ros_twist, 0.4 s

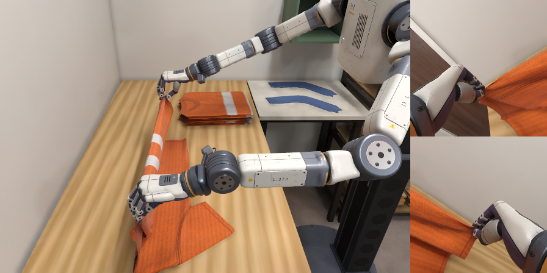R 749 -198 1025, 48 0 -88, 88 0 48, 0, tips 16 33 123, 21 48 125, 5 46 125, -12 47 122, -28 49 109. L 744 430 1024, 48 0 -88, -88 0 -48, 0, tips 16 -38 125, 22 -52 126, 6 -54 126, -12 -47 122, -27 -49 109. Base. Camera 615 990 1570, -3 -85 -52, -100 3 1

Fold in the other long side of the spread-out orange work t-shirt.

right_twist: {linear: {x: -0.083, y: 0.000, z: -0.055}, angular: {x: 0.01, y: -0.24, z: 0.00}}
right_gripper: {position: 0.000}
right_thumb: {thumb_x: 0.000, thumb_y: 0.000, thumb_z: 0.000}
right_index: {index_x: 0.000, index_y: 0.000, index_z: 0.000}
right_middle: {middle_x: 0.000, middle_y: 0.000, middle_z: 0.000}
right_ring: {ring_x: 0.000, ring_y: 0.000, ring_z: 0.000}
right_little: {little_x: 0.000, little_y: 0.000, little_z: 0.000}
left_twist: {linear: {x: -0.086, y: 0.000, z: -0.055}, angular: {x: 0.00, y: -0.23, z: 0.00}}
left_gripper: {position: 0.000}
left_thumb: {thumb_x: 0.000, thumb_y: 0.000, thumb_z: 0.000}
left_index: {index_x: 0.000, index_y: 0.000, index_z: 0.000}
left_middle: {middle_x: 0.000, middle_y: 0.000, middle_z: 0.000}
left_ring: {ring_x: 0.000, ring_y: 0.000, ring_z: 0.000}
left_little: {little_x: 0.000, little_y: 0.000, little_z: 0.000}
cmd_vel: {linear: {x: 0.000, y: 0.000}, angular: {z: 0.000}}
